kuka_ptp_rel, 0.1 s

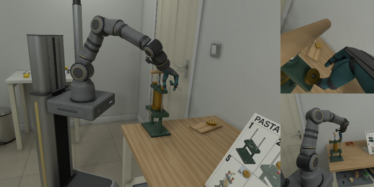R joints -8 19 -25 94 47 52 -73, 544 -20 250, 0 0 -100, 82 57 0, 21, tips 12 16 105, 12 63 106, 5 36 62. Torso joints 541. Base. Camera 649 -935 503, -25 92 -30, 96 28 5

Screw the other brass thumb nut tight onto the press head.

PTP_REL {A1 -0.15, A2 -1.07, A3 -0.05, A4 1.31, A5 -0.30, A6 -0.34, A7 -0.17}
GRIP(21.0)
SET_thumb({thumb_x 0.6, thumb_y 0.9, thumb_z -0.1})
